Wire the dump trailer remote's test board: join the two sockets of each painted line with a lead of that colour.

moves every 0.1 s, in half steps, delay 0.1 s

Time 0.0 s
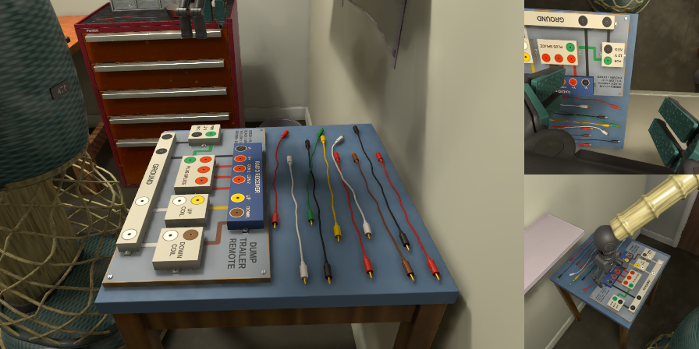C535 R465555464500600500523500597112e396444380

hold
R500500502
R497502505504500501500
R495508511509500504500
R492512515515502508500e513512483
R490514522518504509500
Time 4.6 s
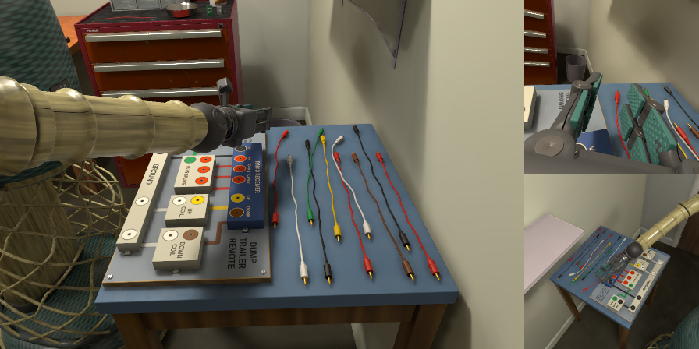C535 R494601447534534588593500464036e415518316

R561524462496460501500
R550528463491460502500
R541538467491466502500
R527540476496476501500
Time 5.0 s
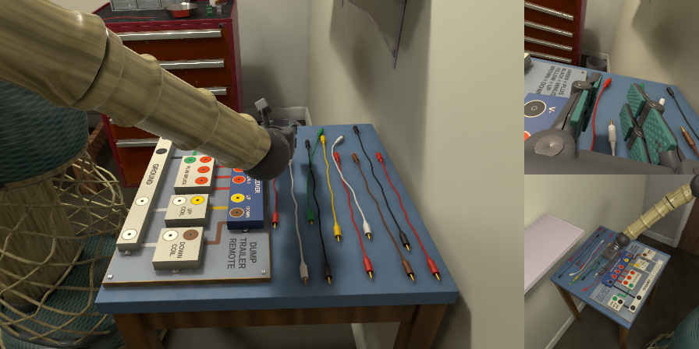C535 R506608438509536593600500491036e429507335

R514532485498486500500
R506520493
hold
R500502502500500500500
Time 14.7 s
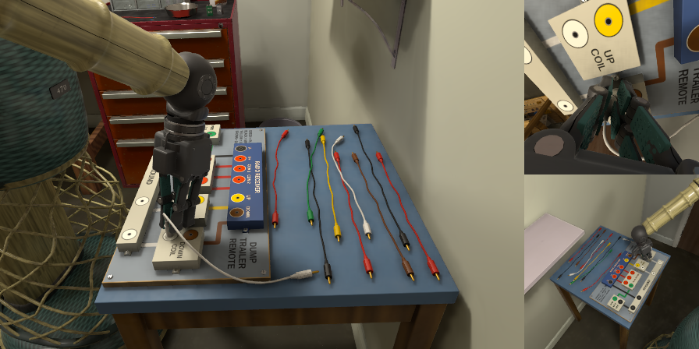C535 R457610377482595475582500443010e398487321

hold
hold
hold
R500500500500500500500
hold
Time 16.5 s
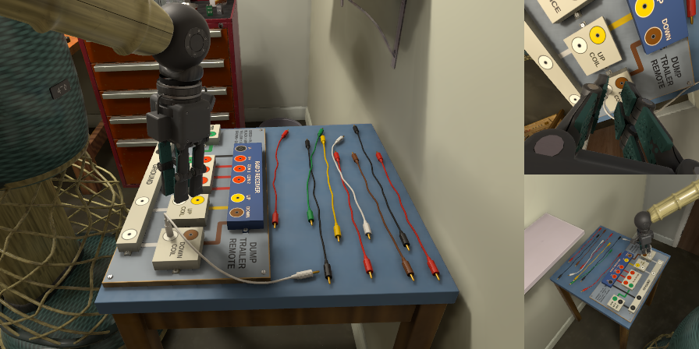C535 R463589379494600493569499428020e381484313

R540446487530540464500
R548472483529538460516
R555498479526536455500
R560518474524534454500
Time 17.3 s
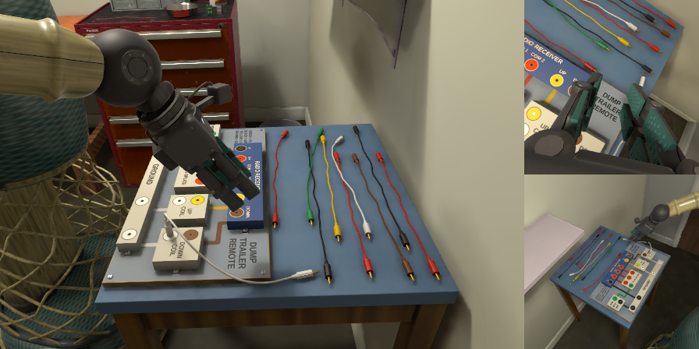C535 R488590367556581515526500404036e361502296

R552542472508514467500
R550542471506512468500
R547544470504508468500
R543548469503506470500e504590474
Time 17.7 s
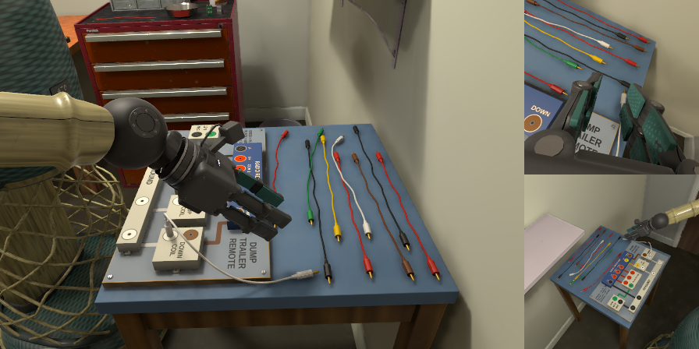C535 R499599361574566513518500402036e363518291

R538552472505504470500e507580481
R532552479505500472500e502580482
R521548483504498476500e492586482
R510540484502498482500
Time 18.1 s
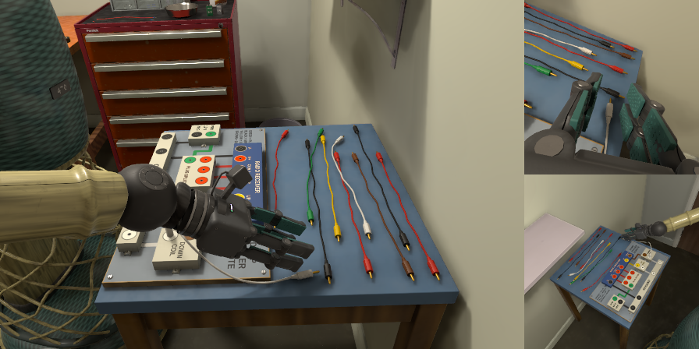C535 R506609355586550514516500401036e363534287

R504530491501496488500
R502518499500496492500
hold
R498502501
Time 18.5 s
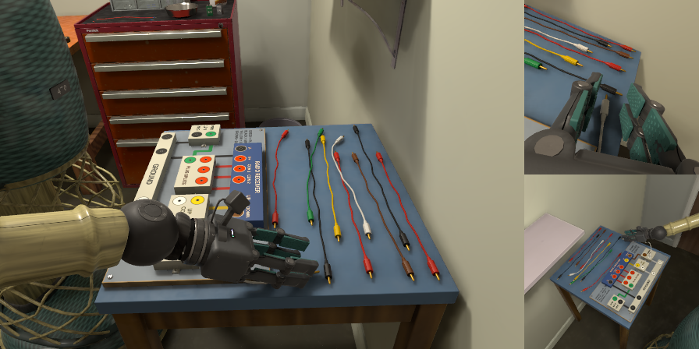C535 R507614354588544516518500402036e362542285

hold
hold
hold
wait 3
R501500502500500500489
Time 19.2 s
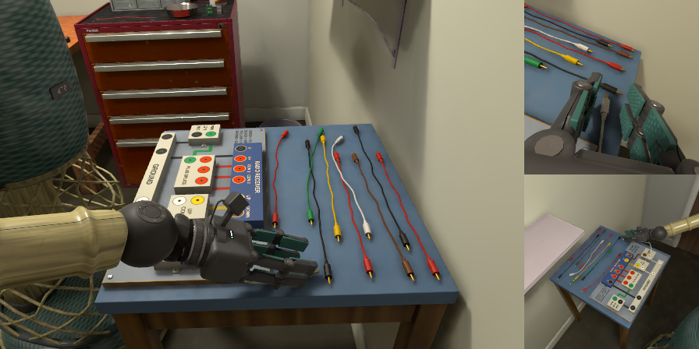C535 R507614354588544516518500402036e361542285

R505504505500498500500
R507506506500496502500
R507508506500494502500
R507506506500494502500
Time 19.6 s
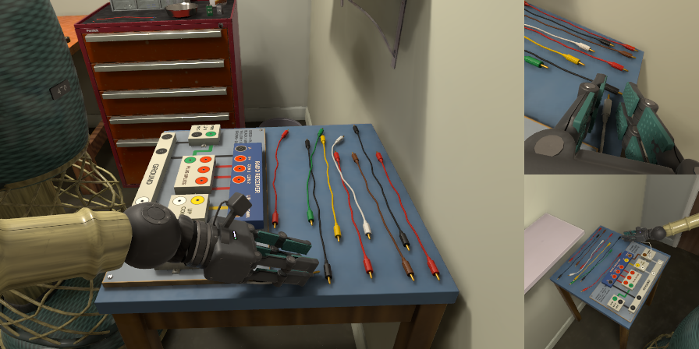C535 R508615355587545519521500402025e363542286

R503510503
R501510502
R500512500
R500510500
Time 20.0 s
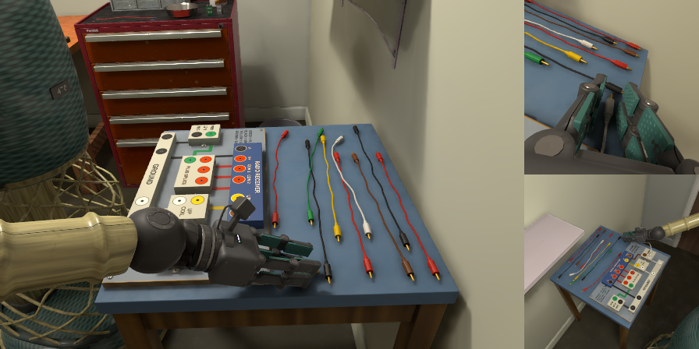C535 R508617355587545520522500403025e364542286

R500500502
hold
hold
hold
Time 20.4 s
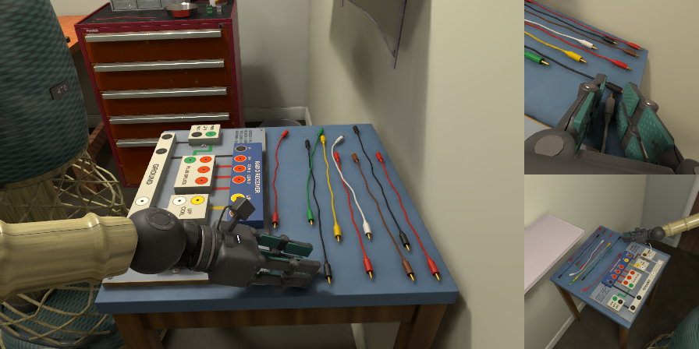C535 R508617355587545520522500402025e364543286

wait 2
R499498498
R497498497
R497498497
R499500498
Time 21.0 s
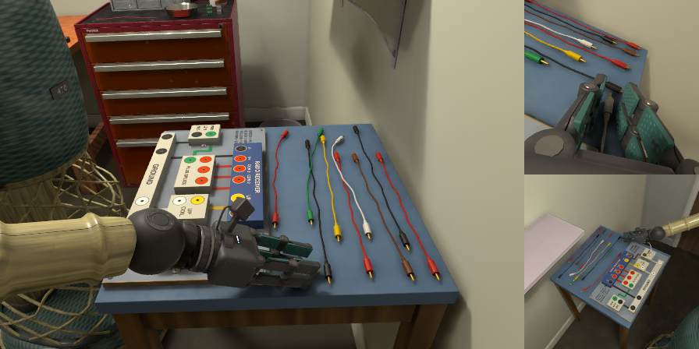C535 R508616355587545520522500403025e363542286

hold
hold
R500500502500500500475
hold
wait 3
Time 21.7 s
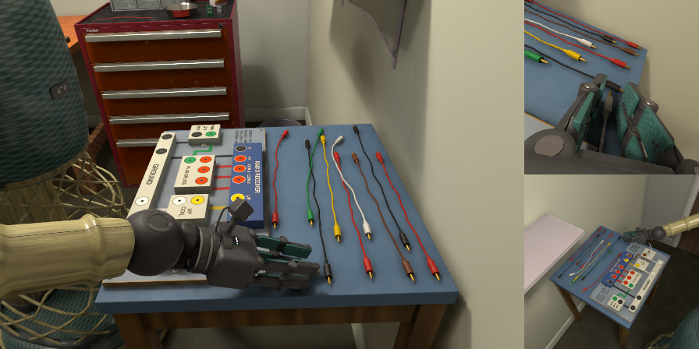C535 R508617354587545520522500402025e363542286

hold
hold
hold
hold
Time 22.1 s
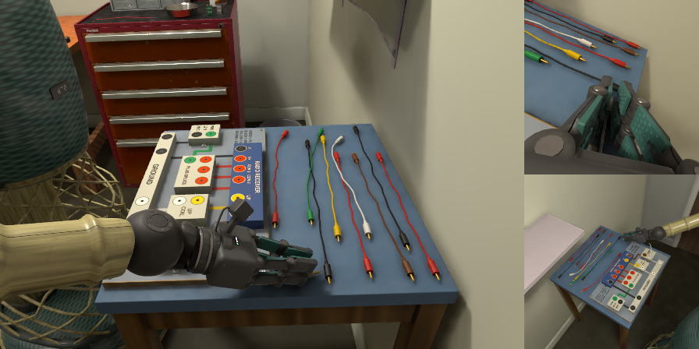C535 R508617354587545520522500402010e363542286

hold
R494486500499504506500
R484472500497510512500
R466462504495516519500e496434509
R449458506495518530500e482440506
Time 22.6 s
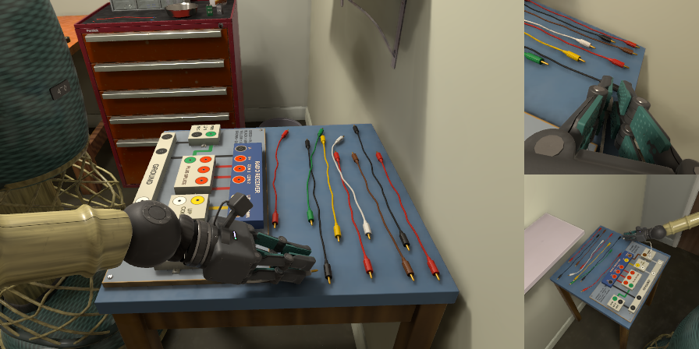C535 R505613354585550515517500402010e363534287

R431462505495520536500e472448503
R419470509496518540500e474442506
R411476511496516542500
R406478512497514545500
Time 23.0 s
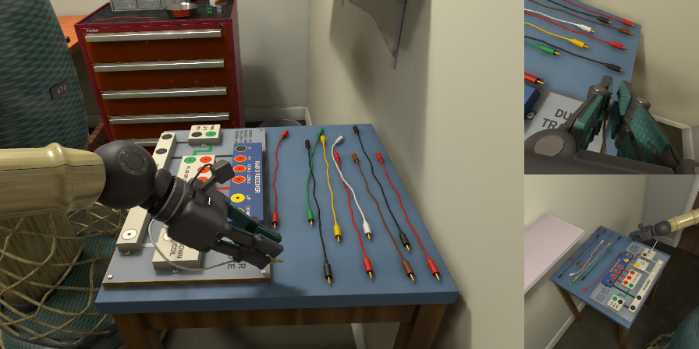C535 R490606356571571503504500400010e356523288

R403478511499514547500
R403480511501512548500
R404482513502508552500
R407482516503506554500e505444522
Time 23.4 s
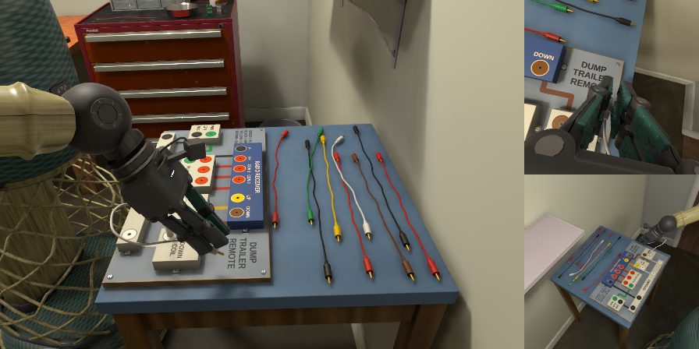C535 R469602358544590498495500400010e352513290

R410482523504506559500
R414484530503504563500
R425492537504500567500
R436502542505500569500
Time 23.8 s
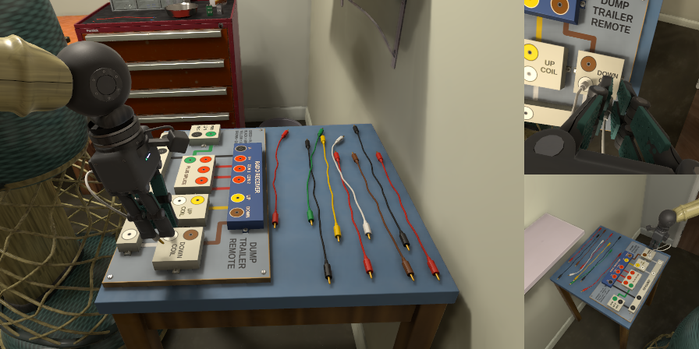C535 R450598363503600499492500400010e359501296

R457514541505500563500
R478524538503500552500
R493528527503500538500
R500524516502500523500
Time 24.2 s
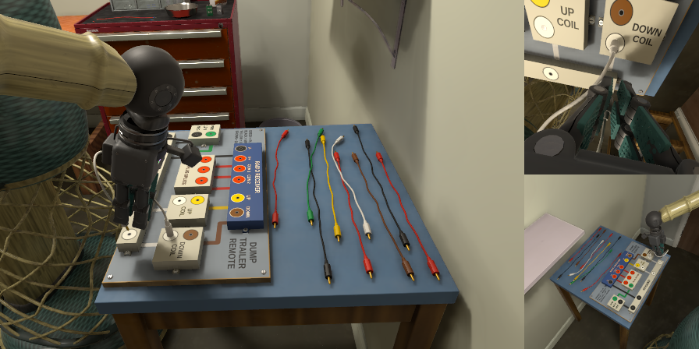C535 R442602371461592503492499400010e380497305

R500514508
hold
R500500502500500500500
hold
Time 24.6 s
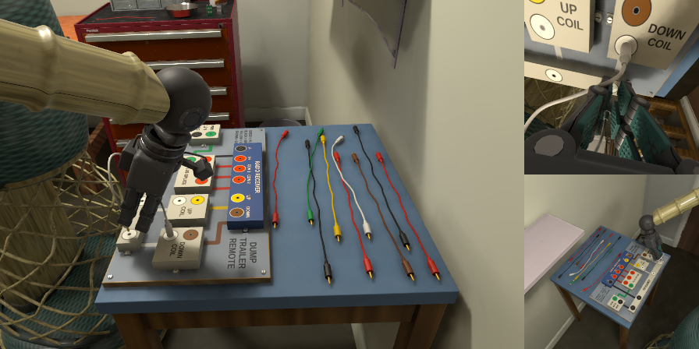C535 R442605373455589503492500400010e383497306

hold
hold
R500500502
R499504504
R499506504
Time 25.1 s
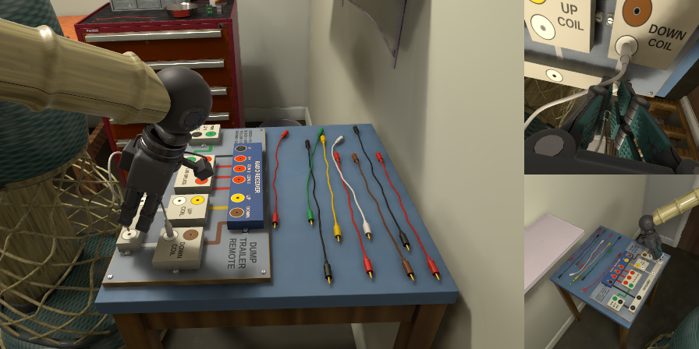C535 R442605373455589503492500400010e384497306

R499510504
R500510502
R500510500
R502510500
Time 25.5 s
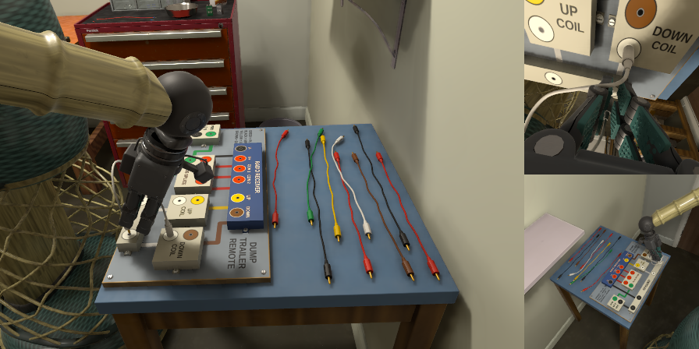C535 R442607373455589503492500400010e385498306

R500514502
R501514502
R501514502
R501514502
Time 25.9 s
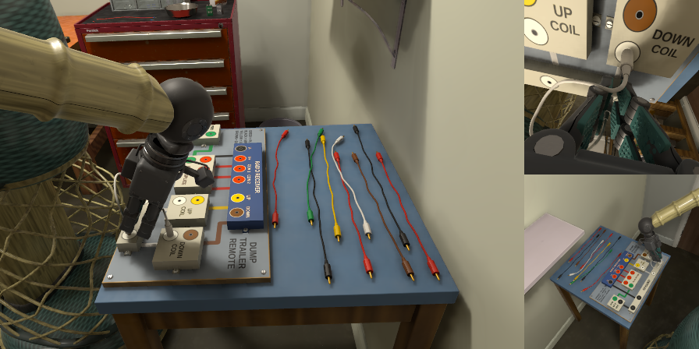C535 R442609373454589503493499400010e386499306

R501516502
R501514502
R499520504
R502500500500500500500
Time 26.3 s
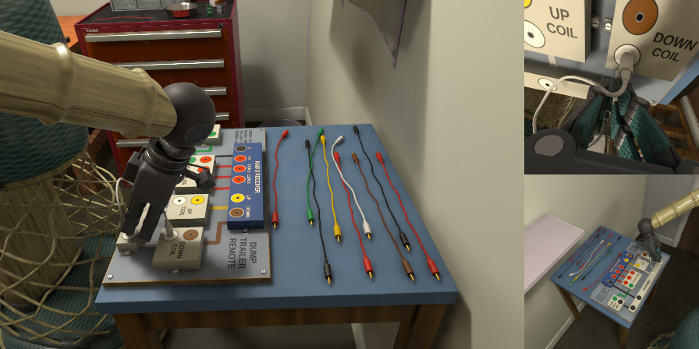C535 R442610373454589503493499400010e387499307

R501500502500500498500
hold
hold
hold
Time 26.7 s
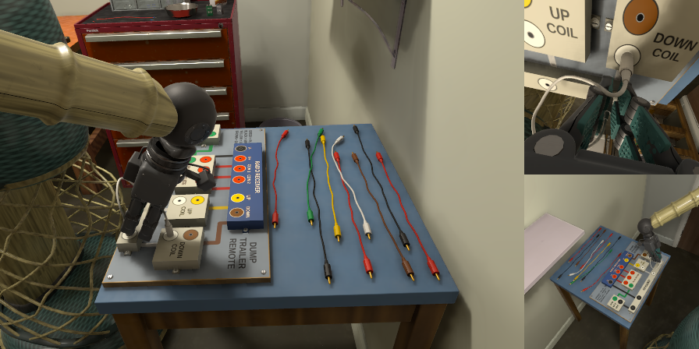C535 R442610373454589502493499400010e387499307

hold
R500500500500500500500
hold
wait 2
R500500502500500500510
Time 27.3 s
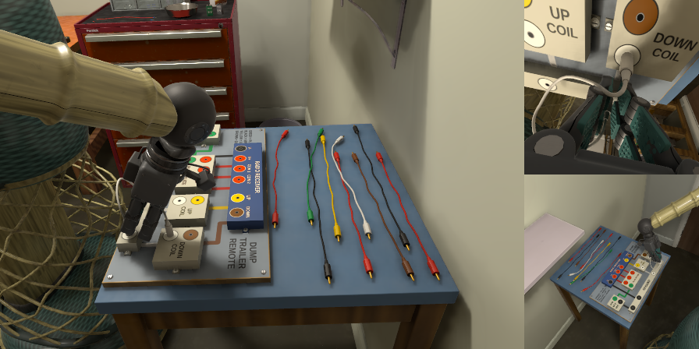C535 R442610373454589503493499400010e387499307

hold
hold
hold
hold
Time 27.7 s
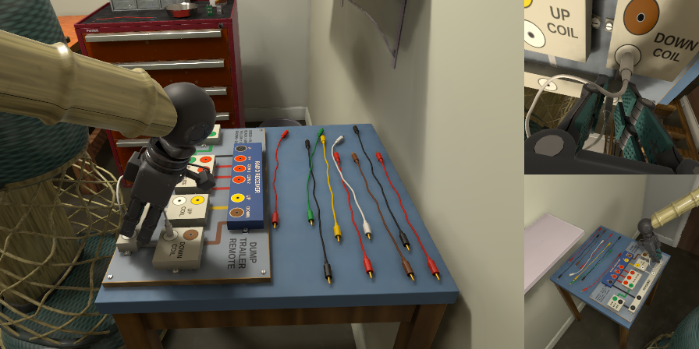C535 R442610373454589503493499400020e387499307

R506486500501502496500
R515466499501504494500
R521438499499510487500
R526414496496520476500
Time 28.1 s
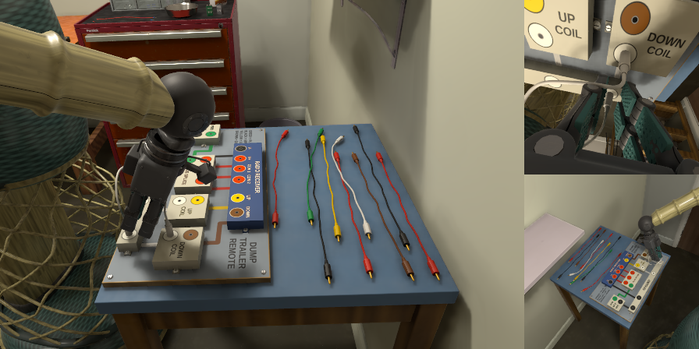C535 R445603373458591504489500401020e383496306

R526406496494528466500
R528412497490534458500
R538432497487536453500
R547454503483536452516e453466507
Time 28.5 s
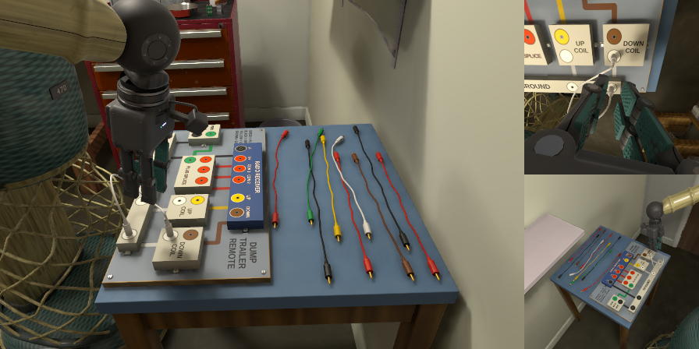C535 R452585371488599504466499406020e365488304

R554476507479536453500e486460523
R561494511476534457500
R565508514477530461500
R564516516476528463500
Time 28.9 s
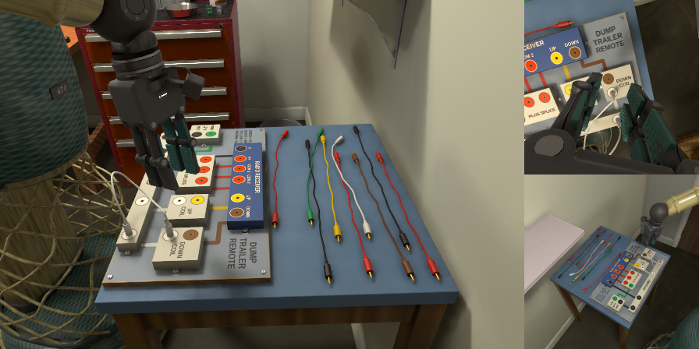C535 R464582373519597486443499418036e367477313

R562524517473528467500
R563526520474528471500
R566530523472530472500
R568534523469532474500
